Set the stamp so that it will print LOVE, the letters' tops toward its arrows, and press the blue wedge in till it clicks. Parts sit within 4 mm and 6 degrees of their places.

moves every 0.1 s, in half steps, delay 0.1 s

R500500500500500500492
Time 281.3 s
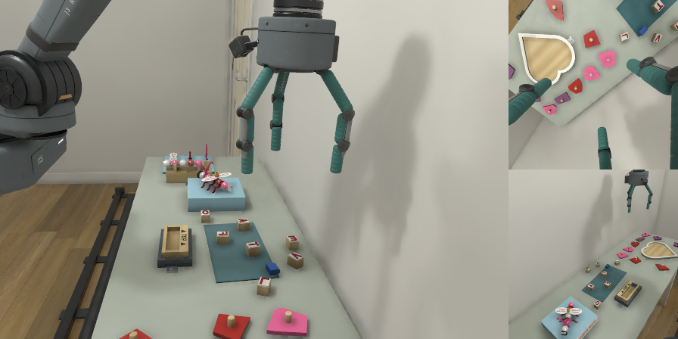C519 R514543387500600500484500599128e457464400

R506510529500484500500
R513526573500458500485
R516536608500440500500
R518538617500436500490
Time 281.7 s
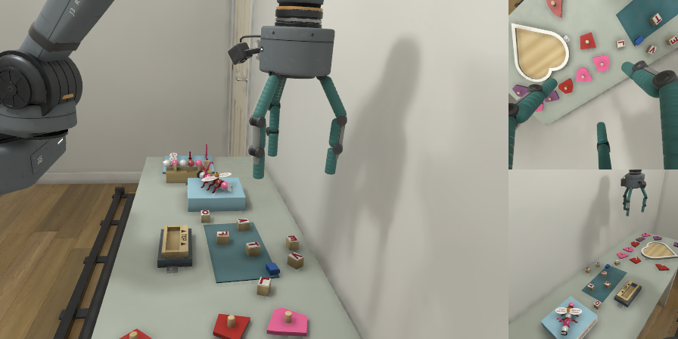C519 R516547397500600500464500593112e458464403

R517536612500438500500
R516536608500440500487
R518536608500438500500
R517538612500438500488
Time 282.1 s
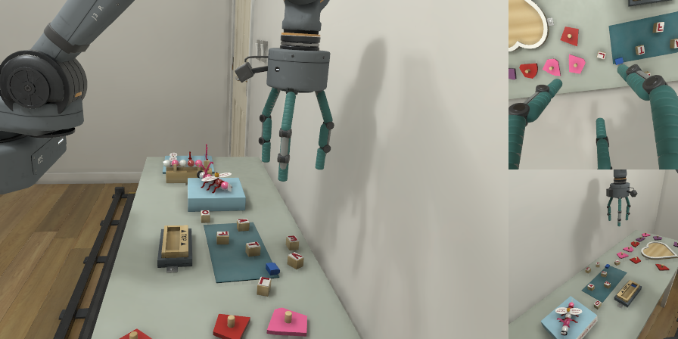C519 R520555422500600500425500567097e462466415

R518536610501438498500
R518536608503438499488
R518538610502438501500
R518538610500440500487
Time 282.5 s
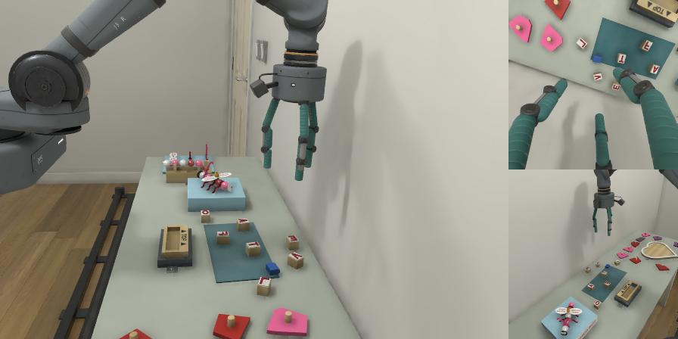C519 R523563445500600500403500525082e468472429

R518538610501438498500
R518536610503438499500
R513526579503454499500
R508512534501480498500
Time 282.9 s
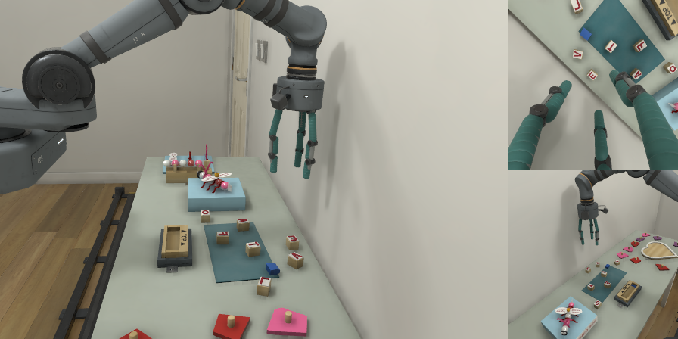C519 R527571469499600500402499480072e474481445

R503502503
hold
hold
hold
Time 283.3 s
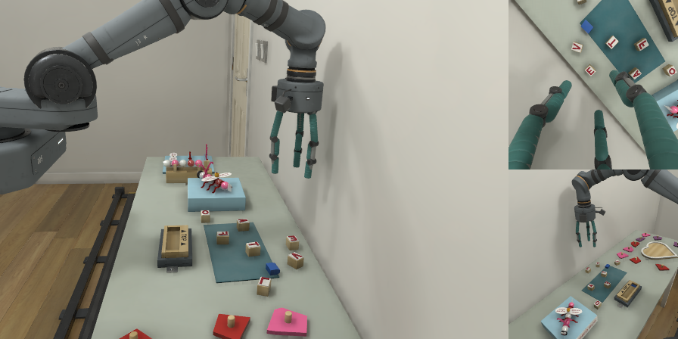C519 R527572471500600500403500476072e475483448

hold
R501506498e501512498
R501520498e501524498
R500534500e501536498
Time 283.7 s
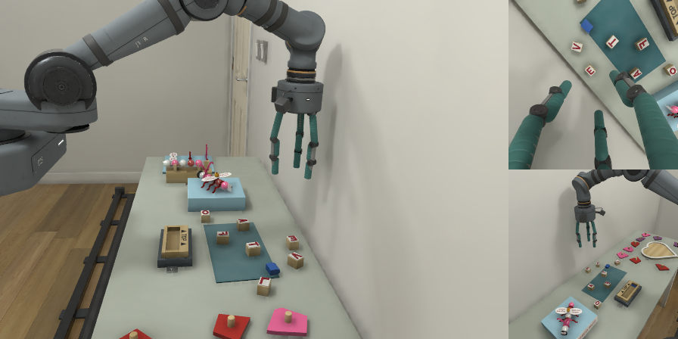C519 R527573471500600500403500476072e475484448

R499544502e502542501
R500554500e502548501
R500552500e502548501
R501548498e502546501
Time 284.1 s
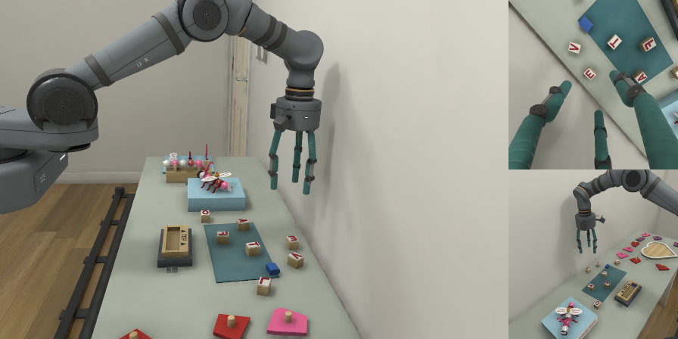C519 R527584471500600500403500476072e475493448

R500546500e500544500
R500546500e500546500
R500544500e500546500
R500544500e500546500
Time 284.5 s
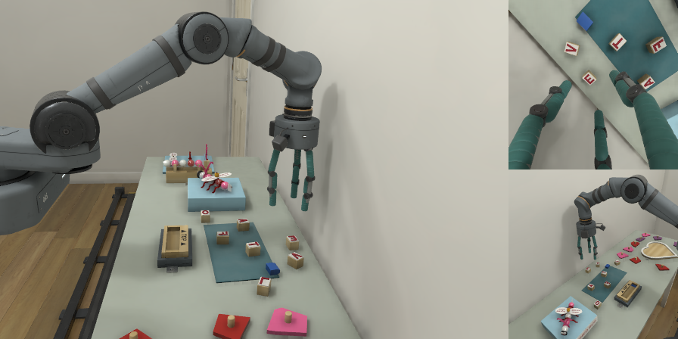C519 R527594471500600500403500476072e475503448

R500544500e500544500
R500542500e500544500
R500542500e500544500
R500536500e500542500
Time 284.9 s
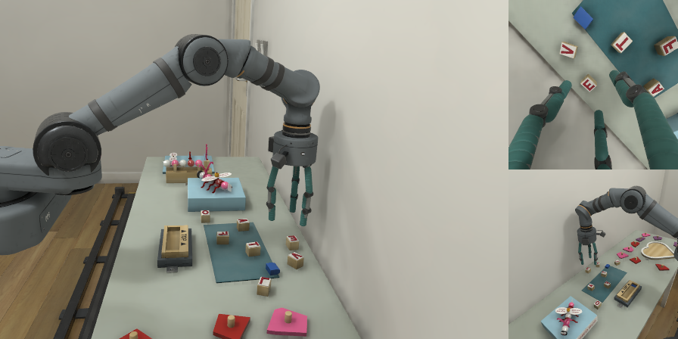C519 R527603471500600500403500476072e475513447

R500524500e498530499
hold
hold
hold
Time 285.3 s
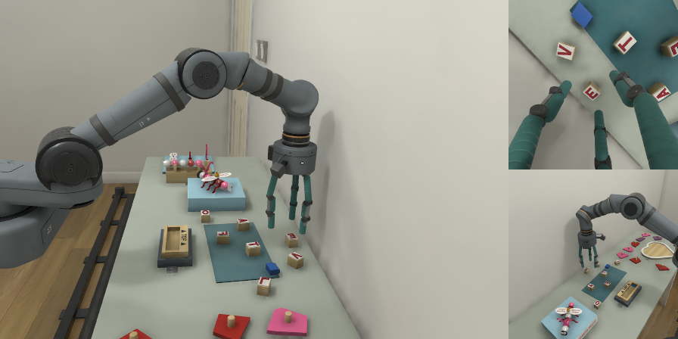C519 R527607471500600500403500476072e475519447

hold
hold
R503502516501474496500
R507504530502450492500
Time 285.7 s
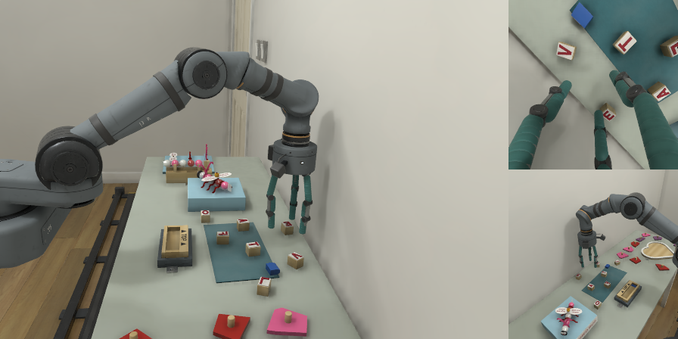C519 R527607471501600500404501474072e475519447

R507504538501440490500
R507504538500438487500
R509502538500438487500
R509502537498442487500
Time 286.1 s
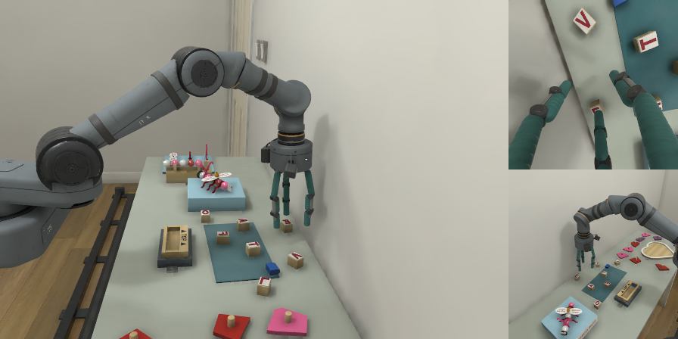C519 R529608479508600502425508434072e473519450

R509504538498440487500
R509504538496440486500
R509504537493442487500
R508502536493444487500
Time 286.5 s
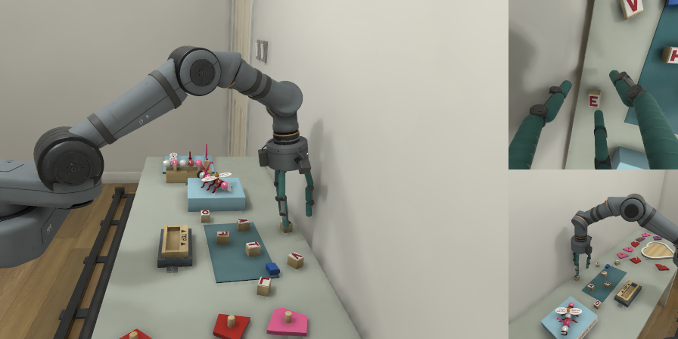C519 R531609487516599505462511408072e472519453

R505502523497464491500
hold
hold
R500510519502498501481
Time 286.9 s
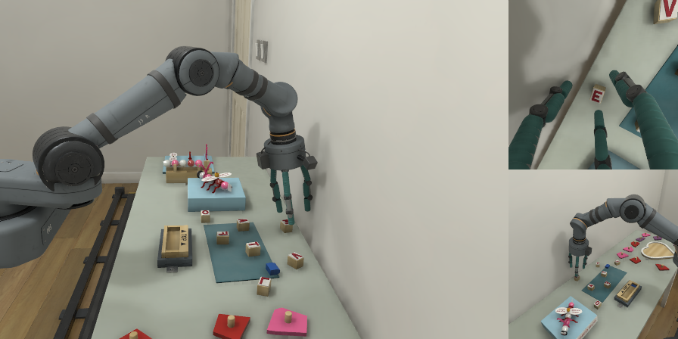C519 R532609491520598507483510402072e470519455

R499522535502494501500
R499528531
R501528511500498500500
R500524500
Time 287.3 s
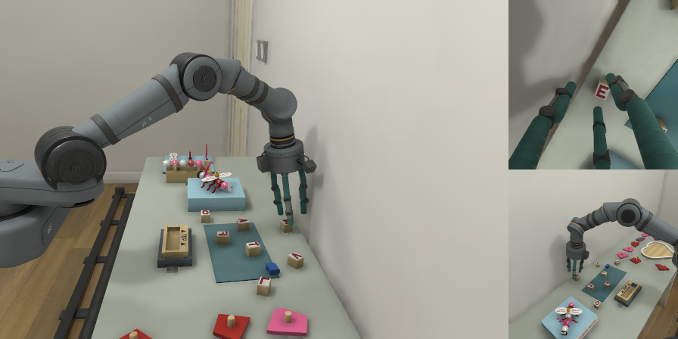C519 R532614497519598508486510402054e471522459

R499522497
R500516500
hold
hold
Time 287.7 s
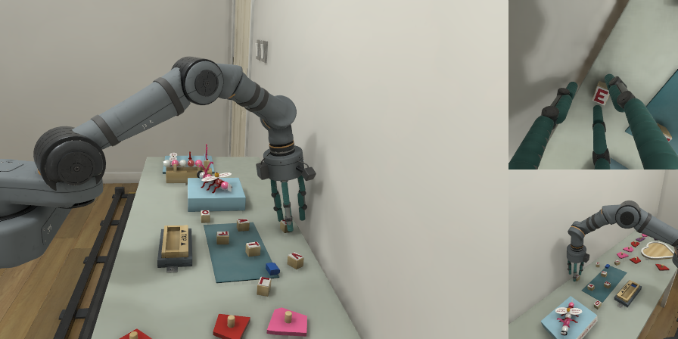C519 R532618497519598508486511401053e472524459

R500498500500500500479
hold
R500500500
hold
hold
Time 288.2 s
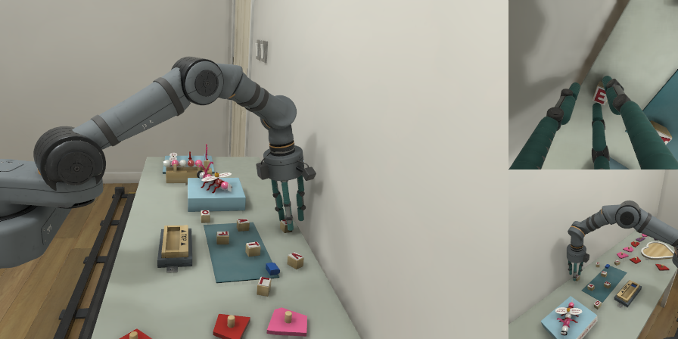C519 R532617497519598508486511401040e472524459

hold
hold
hold
R500470500
R494444498500502500500
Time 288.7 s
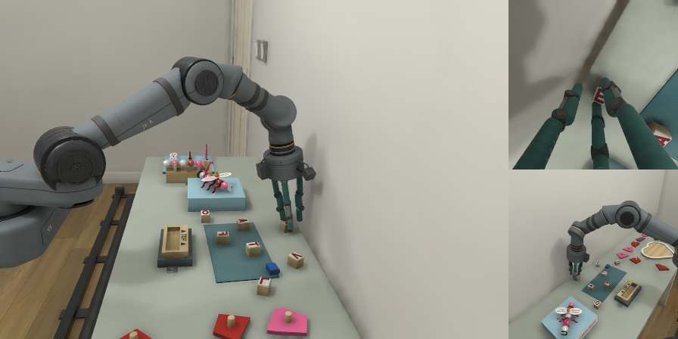C519 R532617497519598508486511401036e472524459

R462440486499508502500
R428454477501520504500
R409470469500540506500
R406486466501560511500e452458479
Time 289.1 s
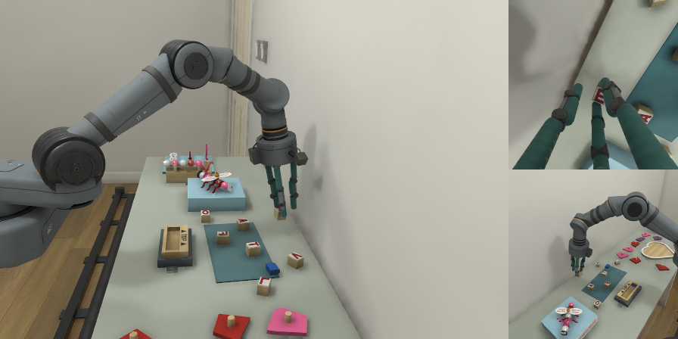C519 R524606494519598507479511403036e465514455

R409496469499570510500e455470484
R409496469499572510500e456470486
R408494467498570508500
R407494469498570506500
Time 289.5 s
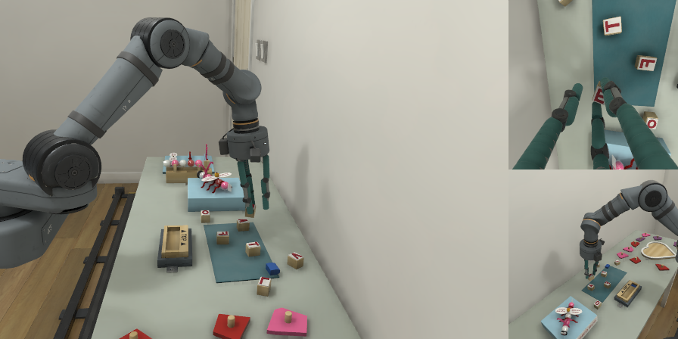C519 R504604487516599500436510424036e455505451

R409494469496572505500
R410494467495572503500
R409494469496572501500
R409494469494572500500
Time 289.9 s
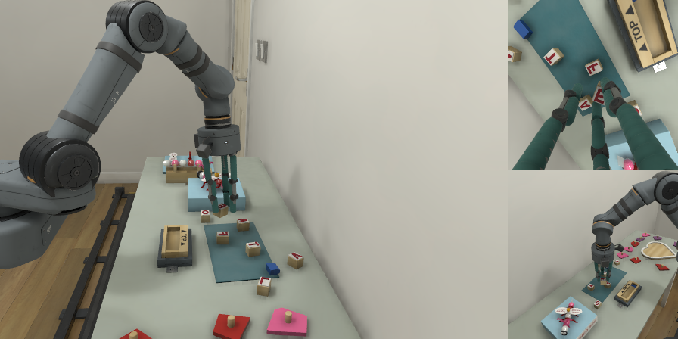C519 R485602480511599491406508466036e445499448

R409494469494570500500
R413496470494568498500
R424506474492560498500
R440516479494548498500
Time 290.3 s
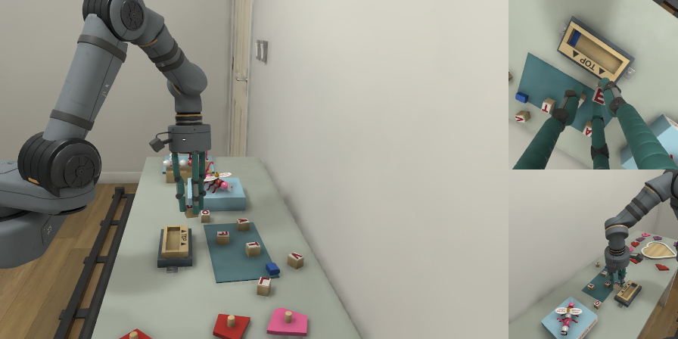C519 R466601473506598483402509517036e436494445

R466514489496526499500
hold
hold
hold
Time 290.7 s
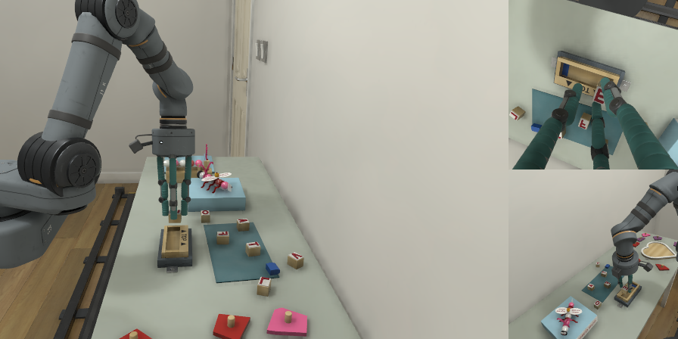C519 R458603470504598479408511538036e434494445

R496508501500496500500
R492516500500492500500
R494522498500492500500
R498524499
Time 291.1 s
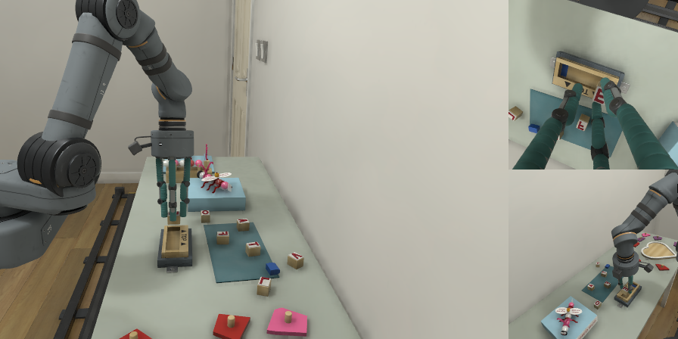C519 R457605471504598480407511535036e434494446

R500522500
R500520500
R499518502
R499518502
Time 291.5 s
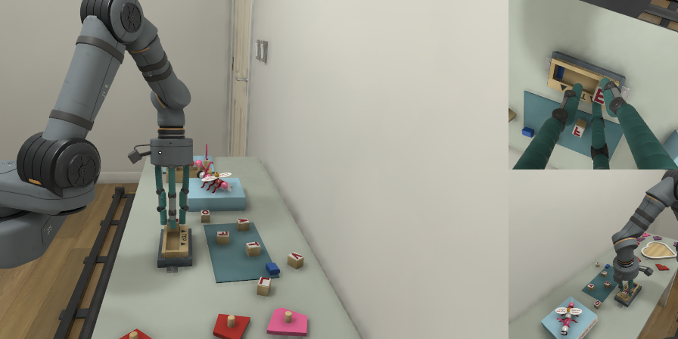C519 R457610470504598479406511533036e435496448

R499512502
hold
hold
R500500500500500500511
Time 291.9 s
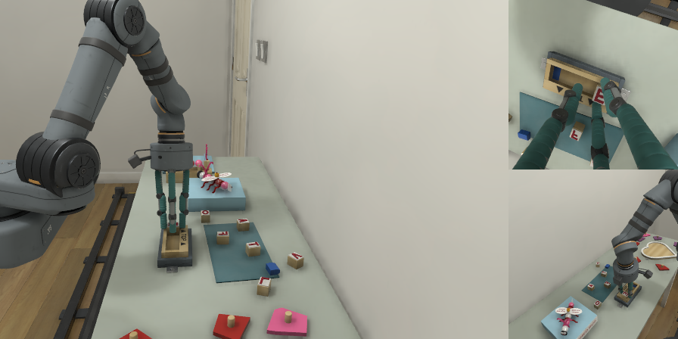C519 R456612471504598480406511533036e436497450

hold
hold
hold
hold
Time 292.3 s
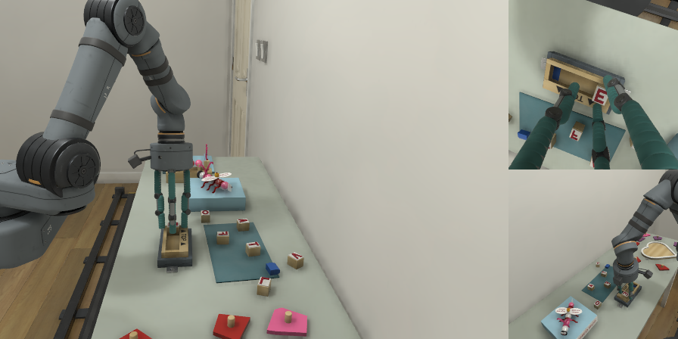C519 R456612471504598480406511533047e436497450

hold
R502472501
R507446498
R535448488502504501500
R570468478503510499505
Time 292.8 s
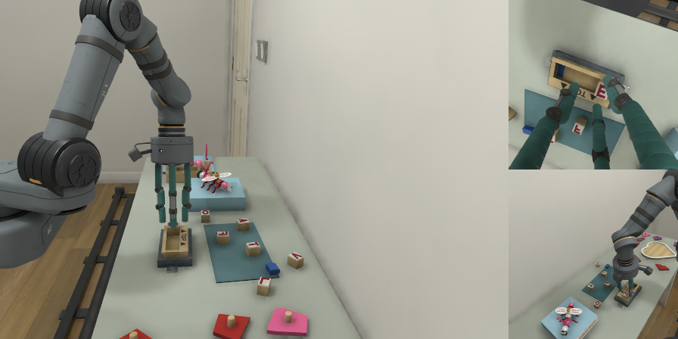C519 R457606471505598480406511533047e434494447

R595488471505524497500
R602502469508536496509
R602506469510544495500
R604508470511544493506
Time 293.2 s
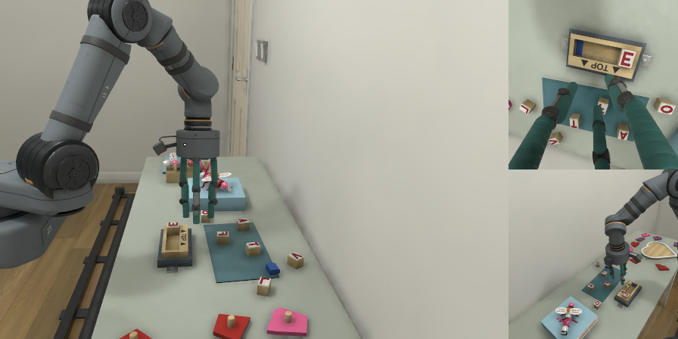C519 R475603465502599483413510549055e442495442

R606508469511546493500
R606508469510546495505
R604508468510544495500e560538475
R604508470510544495505
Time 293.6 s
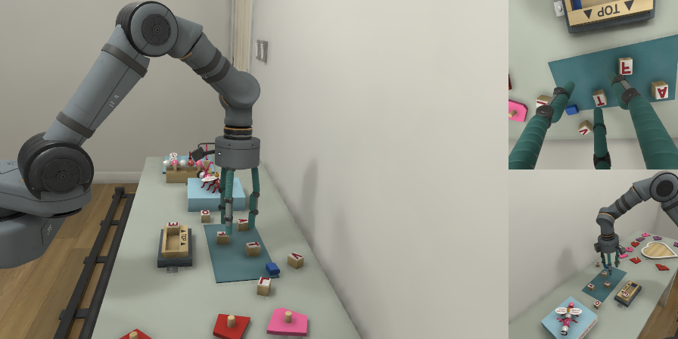C519 R498604459501600490435508576065e455501438

R604506468509546497500
R603510472509544499503
R587522477509536499500
R562528482507528498500
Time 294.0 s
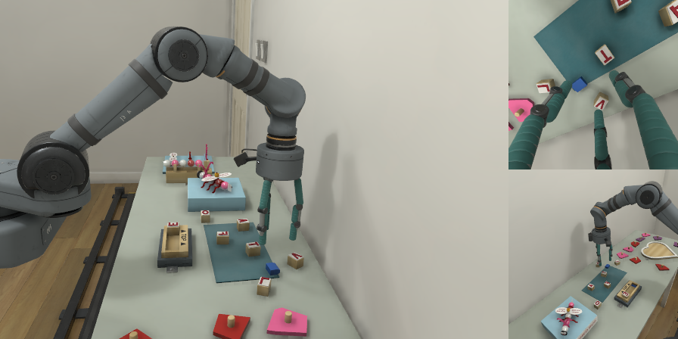C519 R520606452499600497464502593072e469511434

R535520490503516497500
hold
hold
hold
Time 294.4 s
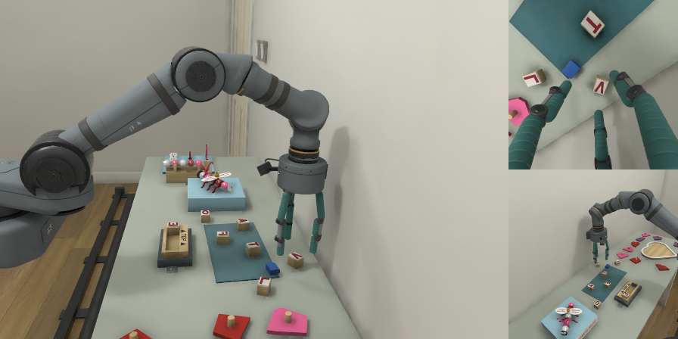C519 R529610449499600500477500597072e476518432

R499514502501500498473
R501526504
R499530502
R500528500
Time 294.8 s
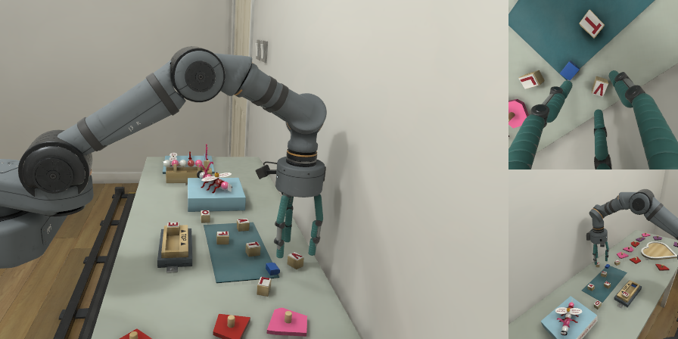C519 R528612450500600500477500597067e476518433

R500526500
R500522500
R500514500
hold
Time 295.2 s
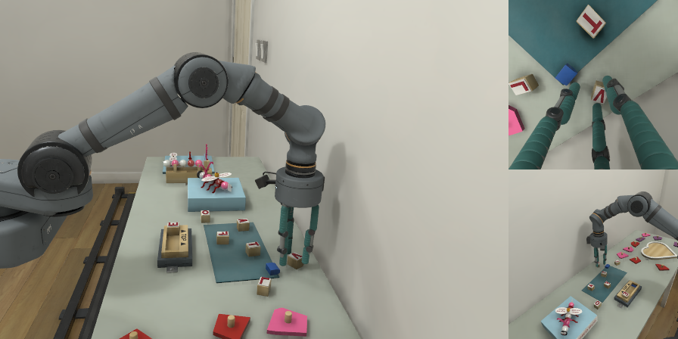C519 R528618450500600500476500597045e477521433

hold
R500500500500500500488
hold
hold
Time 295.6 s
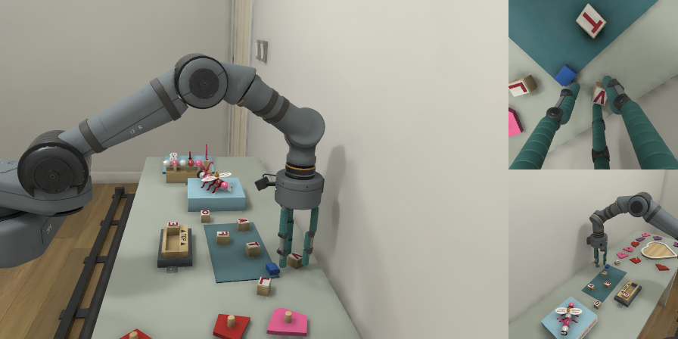C519 R528619450500600500477500597044e477521433

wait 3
R500500500500500500496
hold
hold
R500470500
